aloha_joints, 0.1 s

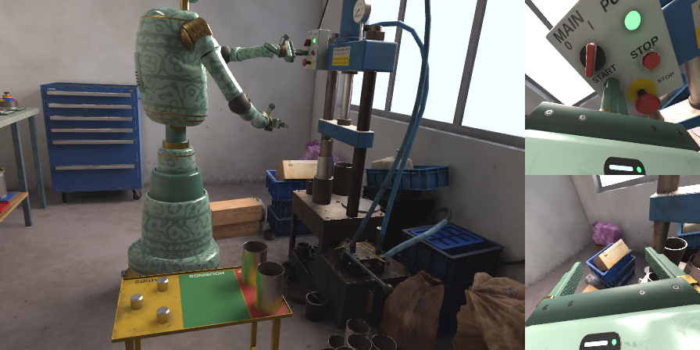R joints 36 13 -66 70 -59 -16 -75, 560 41 867, 77 60 -22, 61 -79 0, 110. L joints 85 23 -78 84 12 -61 -130, 724 83 1255, 99 -13 0, -9 -67 -73, 0. Torso joints 391. Base. Camera -289 -1721 1141, 39 88 -28, 92 -39 5
[1.481, 0.409, -1.363, 1.460, 0.210, -1.057, -2.266, 0.00, 0.621, 0.229, -1.157, 1.220, -1.035, -0.279, -1.304, 1.00, 0.391, 0.000, 0.000, 0.000]

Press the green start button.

[1.486, 0.398, -1.366, 1.432, 0.205, -1.037, -2.269, 0.00, 0.621, 0.227, -1.154, 1.215, -1.041, -0.275, -1.301, 1.00, 0.391, 0.000, 0.000, 0.000]
